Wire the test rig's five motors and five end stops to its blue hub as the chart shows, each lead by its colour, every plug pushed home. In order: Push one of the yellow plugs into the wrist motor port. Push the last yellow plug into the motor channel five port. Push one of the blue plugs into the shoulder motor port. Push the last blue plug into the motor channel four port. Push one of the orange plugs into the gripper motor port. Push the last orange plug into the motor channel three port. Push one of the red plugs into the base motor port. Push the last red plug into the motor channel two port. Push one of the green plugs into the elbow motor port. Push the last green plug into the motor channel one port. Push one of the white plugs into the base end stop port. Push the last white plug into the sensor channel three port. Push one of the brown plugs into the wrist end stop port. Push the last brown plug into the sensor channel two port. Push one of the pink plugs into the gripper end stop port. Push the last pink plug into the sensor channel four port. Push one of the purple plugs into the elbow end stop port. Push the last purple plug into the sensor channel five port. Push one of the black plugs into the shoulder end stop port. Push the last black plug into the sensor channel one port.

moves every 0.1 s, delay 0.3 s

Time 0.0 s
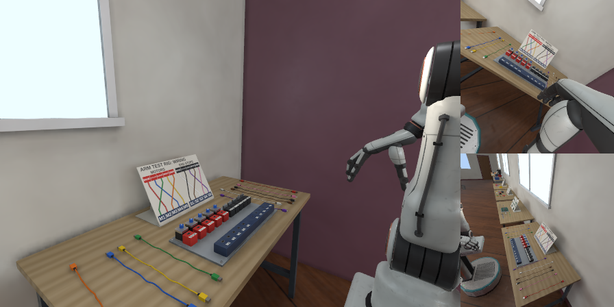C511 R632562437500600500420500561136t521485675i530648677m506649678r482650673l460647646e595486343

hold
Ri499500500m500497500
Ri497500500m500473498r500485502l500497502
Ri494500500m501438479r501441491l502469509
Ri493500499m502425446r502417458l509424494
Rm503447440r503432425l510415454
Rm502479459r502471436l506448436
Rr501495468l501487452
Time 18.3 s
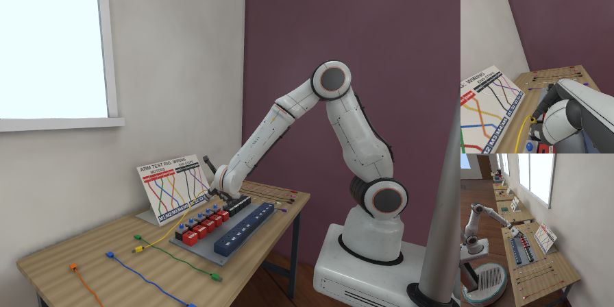C511 R480595478441566546559497581001t518550676i523580678m509564589r486562579l468559572e569482410

R505508502
R503502501
Rt504516495i502485495
R501499500t503510497i501491497m500500499
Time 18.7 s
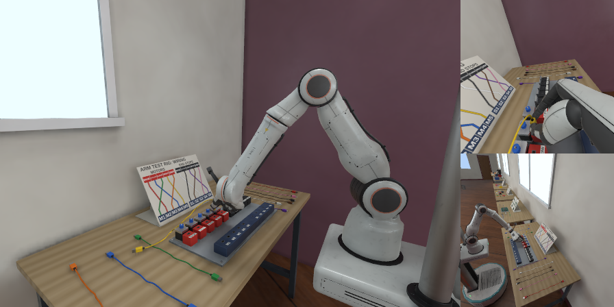C511 R486610483445570545564501577001t518550676i523580678m509564589r486562579l468559572e563486413

hold
hold
R501500501500500499500
R501503504499501497500
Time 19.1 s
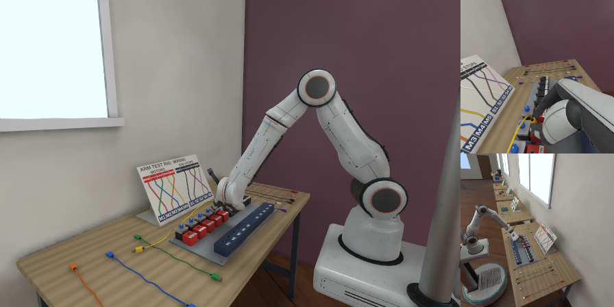C511 R486611483445570545564500577001t518550676i523581678m509564589r486562579l468559572e562486414

R501506506498501496500
R501506505
R501505502
R501504500
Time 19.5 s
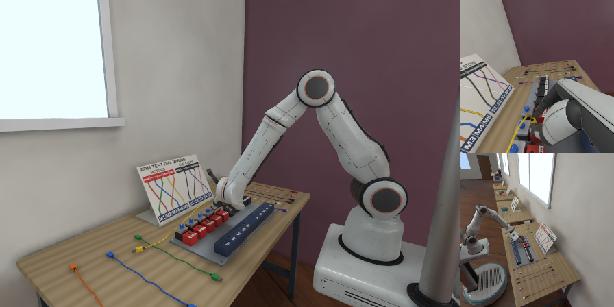C511 R486611484447572545564500577002t518549676i523581678m509564588r486562579l468559572e562486414

R501504500
R501504500
R501503500
R501503500
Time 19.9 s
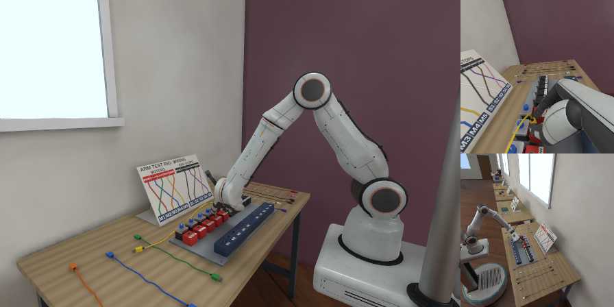C511 R486614485448573544564499576002t518549676i523581678m509564588r486562579l468559572e560488415

R501505500t503514496i502489496m500500501
Rt502517495i502487495
Rt502519494i502485495
Rt503521493i503483494
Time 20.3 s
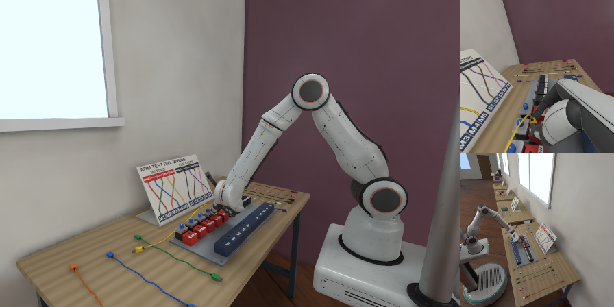C511 R486615485448573545565499576002t518549676i523581678m509564588r486562579l468559572e559488415

Rt503524492i503481493
R501503501t503524492i503480492
R501498501
R502493501
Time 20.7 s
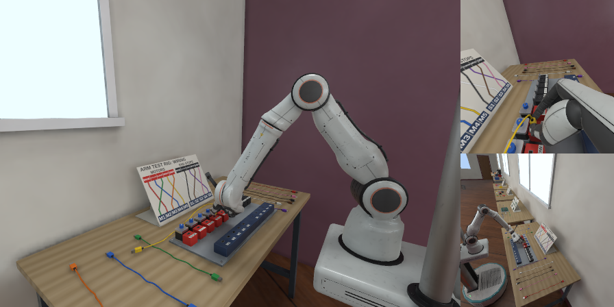C511 R486616485448573545564499577001t518549676i523580677m509564589r486562579l468559572e559489415

R502493500
R502497499t505517495i503486495m500500499
R502502499t504511498i501492498
R501505499t504511497
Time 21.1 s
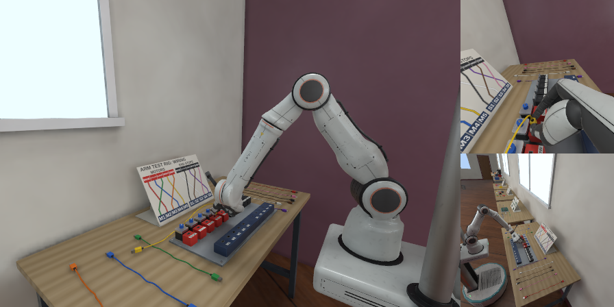C511 R486615485448573544565499576001t517550676i523580677m509564589r486562579l468559572e560488415

hold
R501501500i502490497
Rt503513497i502487496m500500501
Rt503515496i502485495
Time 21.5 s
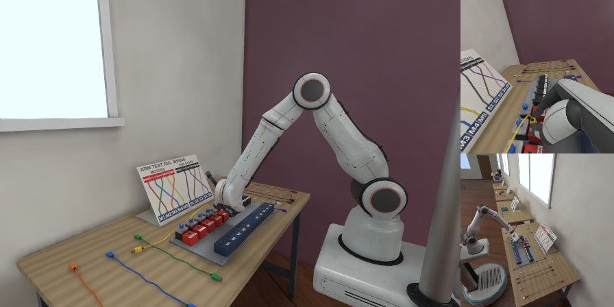C511 R487615484448573544565499576001t518550676i523582678m509564588r486562579l468559572e560488415

Rt504519494i503482493
R501497500t504521492i503480492
R501494500t504524492i503478492
R500495500t503517495i502485495m500500499
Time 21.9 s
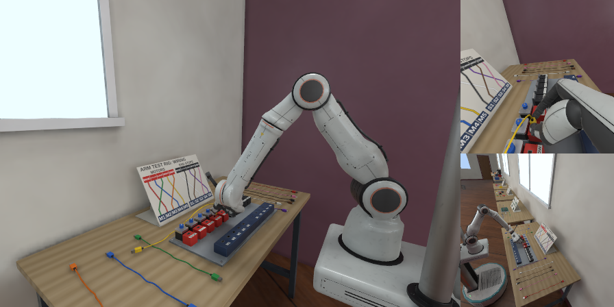C511 R487615484448573544564499576001t518550676i523581678m509564589r486562579l468559572e559488415

R499498500t504510497i502491497
R499502500
R500505500
R501505500
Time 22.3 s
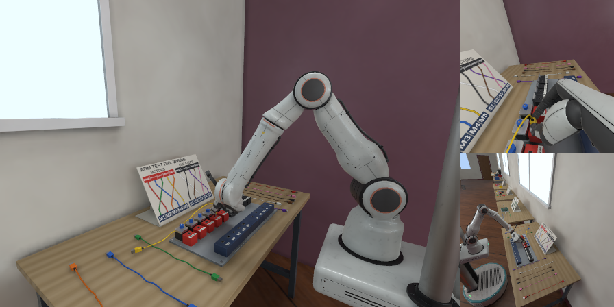C511 R486614484448573544564499576001t517550676i523581678m509564589r486562579l468559572e560487415

hold
R501499500
hold
Rt504512497i501488496m500500501
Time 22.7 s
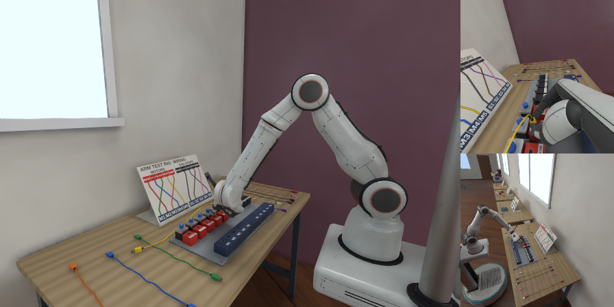C511 R486616484448573544565499576001t518549676i523581678m509564588r486562579l468559572e559489415

R502499500t504513497i501487496
R503500501t504514496
R502501501
R501503501i502487495
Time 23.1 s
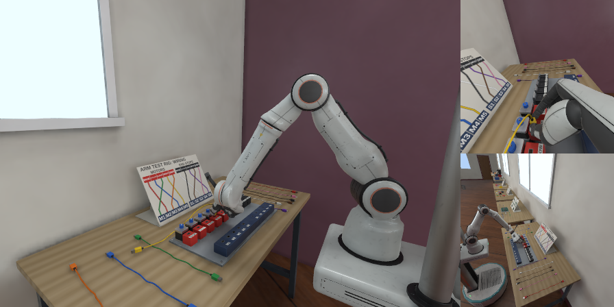C511 R486616484448573544564499576001t519549676i523581678m509564588r486562579l468559572e559489415

R501505500t503515496i503485495
R501506500t503518494i503482493
R501507500t503521493i503479492
R501509501t503524492i503476491
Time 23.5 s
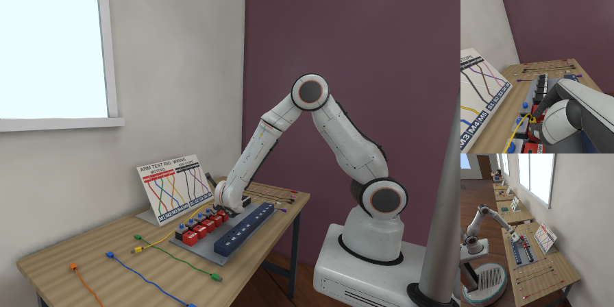C511 R486616484448573544564499576001t520550676i523581678m510564589r486562579l468559572e559489415

R501511501t504527490i505474489
R500512500t504530489i505471487
R500510500i505471487
R501508502
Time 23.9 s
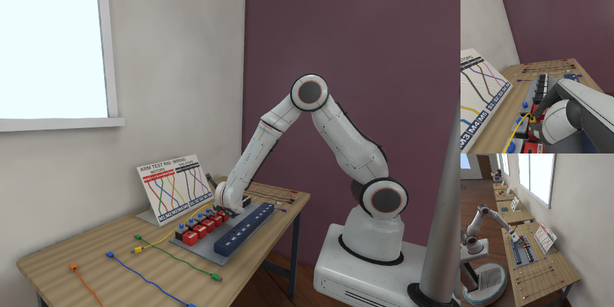C511 R486617484448573545564499577001t521551676i523581678m510564589r486562579l468559572e558489415

R500507503
hold
hold
R501504501t502515495i502485495
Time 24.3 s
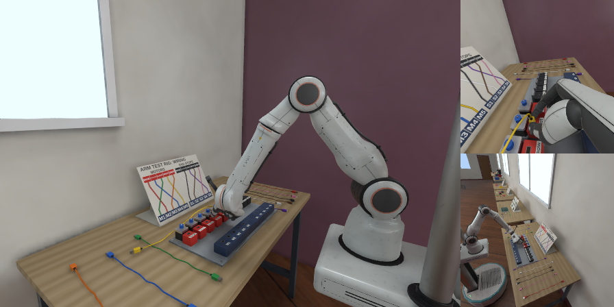C511 R486619484448573545564499576000t522550676i527580678m510564589r486562579l468559572e557490415

R501501501t499500500i499500500
R501500501t500499500i500501500
R501499500t501499500i500501500
R501498500t501499500i500502500
R502495500t500498500i499502500
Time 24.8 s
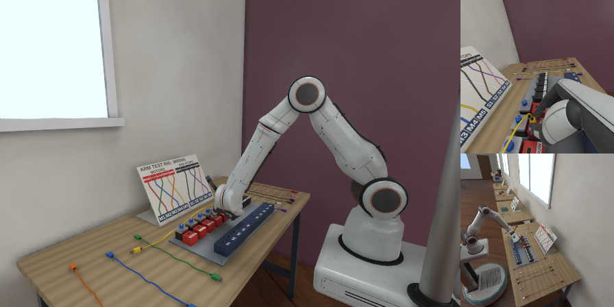C511 R486619484448573544564499577001t520550676i523581678m510564589r486562579l468559572e557490416

R506485497i499503499
R511473492t500498500i500502500
R513461490t501499500i500502500m500500503r500499502l500499502
R511452490502498499500m499501506r501495505l502496504
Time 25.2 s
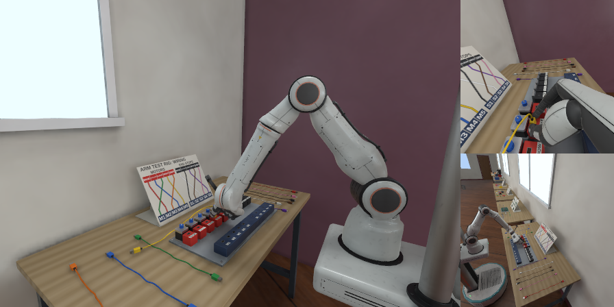C511 R486618484448573544564499576005t520547676i523584678m510564589r486562579l468559572e558490415

R498445487511488498500i499501500m500499506r500499507l501498506
R483441484521477497500m500498510r500499505l502497506
R474441481527471496500i500501500m500498508r499502506l501499508
R472443480530468496500i500501500m499501505r499501505
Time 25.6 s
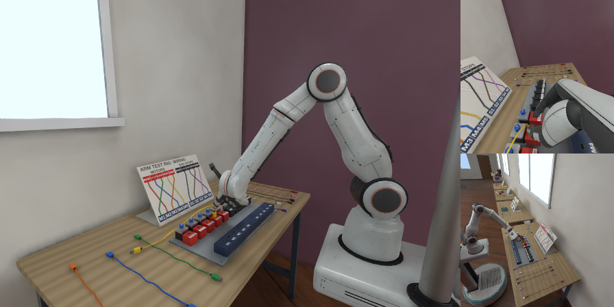C511 R490606481448573544564499577008t520545676i522586678m510564591r486560580l468559573e571481411

R471451479530468497500m499500503r500500503
R471459478530469497500m500500503r500499502
R470470478529470498500l500500501
R469477478529470498500m500500502r500499502
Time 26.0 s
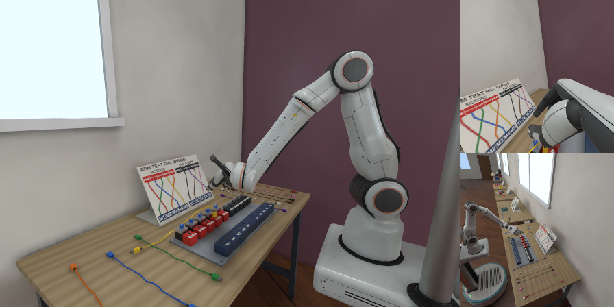C511 R480577473436562545528464589008t521545676i522588678m509562602r486560590l470555583e583475407

R470484479527471499500
R470490479526471500500r500499501
R470495480526471500500r500499501
R469500481526470501500
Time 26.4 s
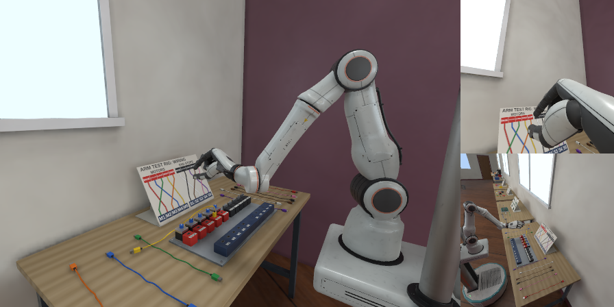C511 R466563465422550537487428568008t521545676i522588678m509562605r486559592l470555585e584475409

R469504481525469501500
R469511481526468502500
R469516481527467503500
R471521484527467503500
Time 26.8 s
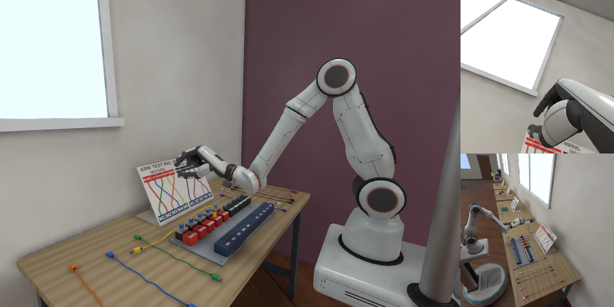C511 R450559455411541520464410524008t521545676i522588678m509562606r486557594l470555585e576479418

R474522486526468504500
R476525486526470504500
R478529487526472504500
R479531488526474504500
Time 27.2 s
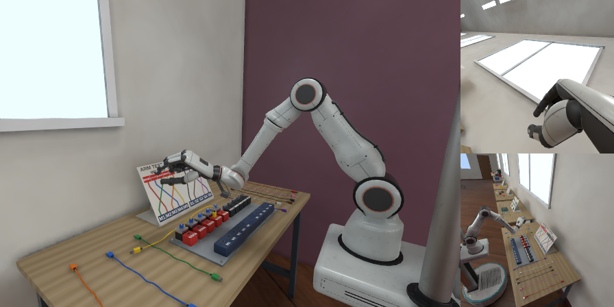C511 R435565446408538493466411469008t521545676i522588678m509562606r486557594l470555585e563491432

R480535489526477504500
R481539489527478505500
R482538489526479505500
R484534490524481504500
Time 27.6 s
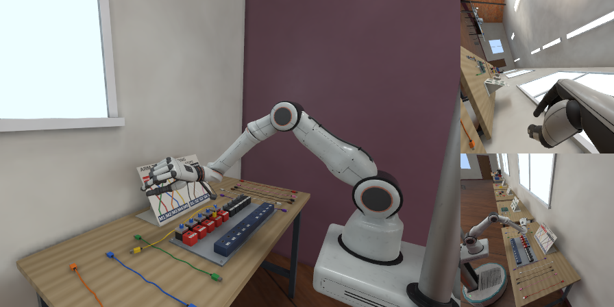C511 R425577440414541470492431428008t521545676i522588678m509562606r486557594l470555585e550508442

R485531491522483504500
R487527491519485504500
R489523493516488504500
R492515495512492503500
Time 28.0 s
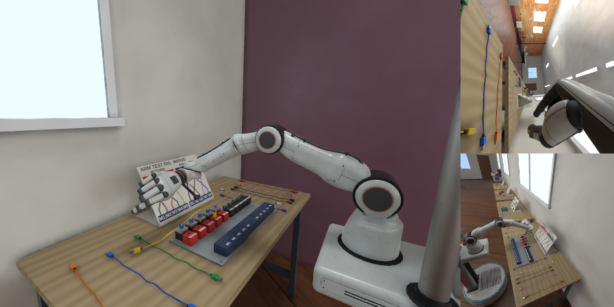C511 R417592435422549462519460410008t521545676i522588678m509562606r486557594l470555585e538528444

R496506498506497501500
hold
hold
R502499500
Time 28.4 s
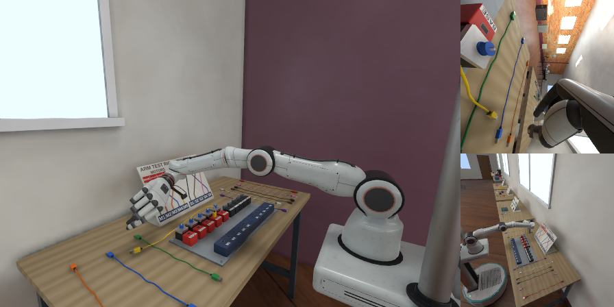C511 R411605432428557460541488410008t521545676i522588678m509562606r486557594l470555585e532547442

hold
hold
R504513504502502498500
R507529508503504496500
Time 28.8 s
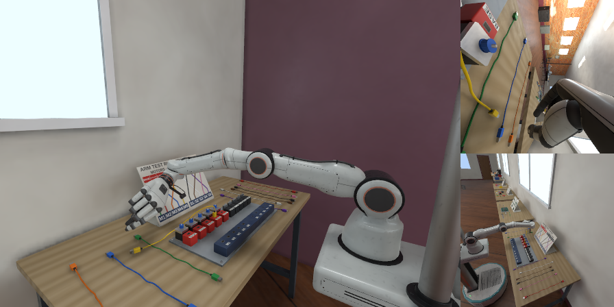C511 R411605431428557460541489410008t521545676i522588678m509562606r486557594l470555585e532548442

R509542510502504495500
R510546510502504496500
R509541508
R506529505
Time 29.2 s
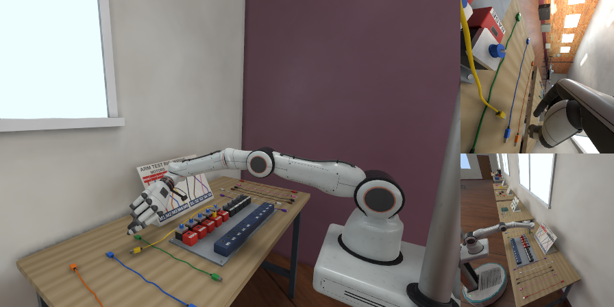C511 R412612433429560463539490408008t521545676i522588678m509562606r486557594l470555585e532547442

R504521503
R502515501
R501508500
Rt505498501
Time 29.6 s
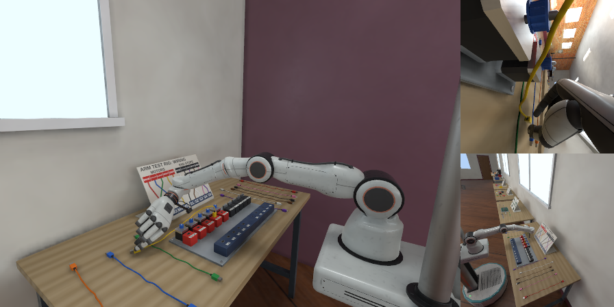C511 R415629436430563467535490407008t521545676i522588678m509562606r486557594l470555585e532553444

hold
Rt505502500i500496499m500500498r500500498l501501499
Rt505506499i501492498m500499495r500500496l501501496
Rt506511497i502487496r500500496
Rt506514496i503484495m500500495r500500496l501501496
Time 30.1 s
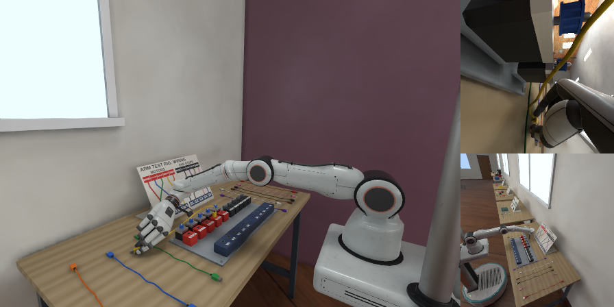C511 R416632437430563467535490407006t517548675i522589678m509562606r486557594l470555585e532555444

Rm500500495r500500496l501501496
Rt504508498r500501496
Rm500500496r500501496l500501497
Rm500500496r500501496l500501497
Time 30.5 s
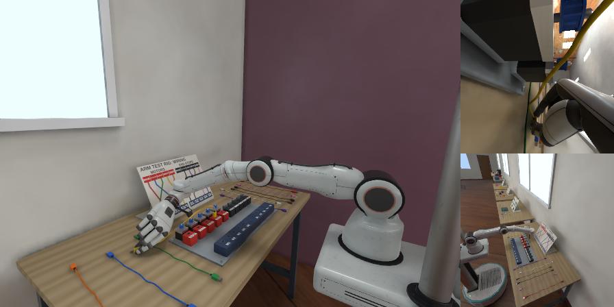C511 R415632437430563467535490407000t518554674i522584677m509562600r486557588l470557580e532556444

R503502500t504511497i503483495m500500496r500501496l500501497
R505491501t504513496i503481494m500500496r499501496l500501497
R509477502501500499500t504515495i503480493m500501496r499501497
R515460505503499498500t503517494i503481493r499502498l500501498
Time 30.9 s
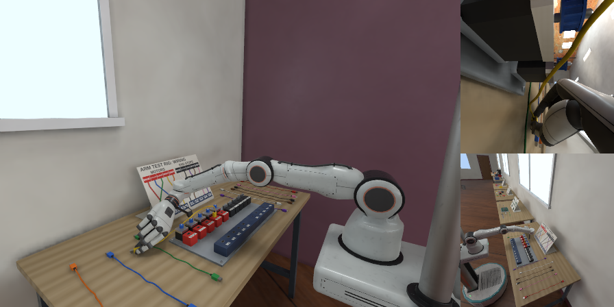C511 R415632437430563467535490407000t519555674i522584677m509562594r486558583l470558575e532556444

R522451507505498496500m500502498
R530448510508497493500
R538447512511496491500
R544446515513495489500
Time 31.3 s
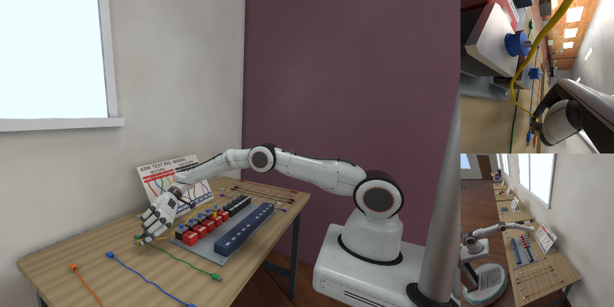C511 R420621438431565468535492407000t520554674i523582677m509563590r486560580l469559573e534543444

R548448516515495487500
R552454518517495485500
R556459519520495483500
R559468519521496482500
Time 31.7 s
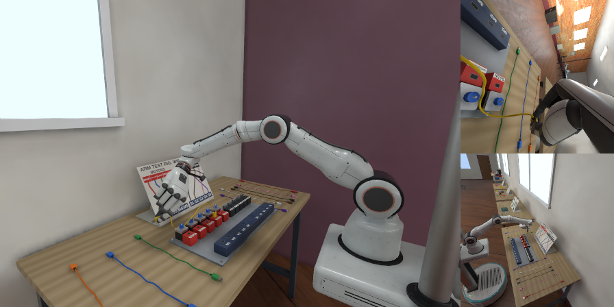C511 R437600443442578477539502408000t520554674i523582677m509564589r485560580l469560572e543517441

R561475519522496480500
R563483520523496477500
R563491521524496475500
R563502521524496474500
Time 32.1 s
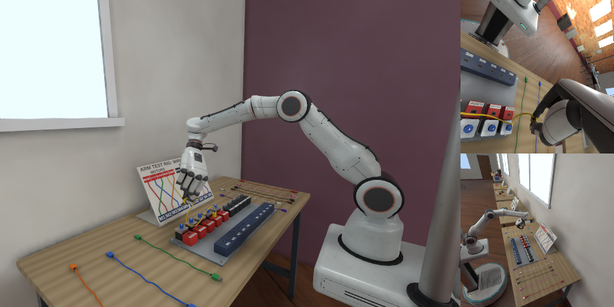C511 R463585451463593498547517413000t520554674i523582677m509564589r485560580l469560572e555498433

R561511520523496472500
R558523519523494470500
R554533518521493469500
R541542513516495475500t502517495i503481493r500501499
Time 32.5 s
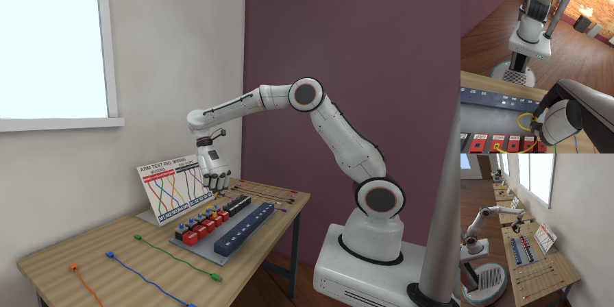C511 R492584461497596529560525424000t520554674i523582677m509564589r485560580l469560572e561489426

R528548509511497483500
R515544504506498491500
R505533501
R501519500
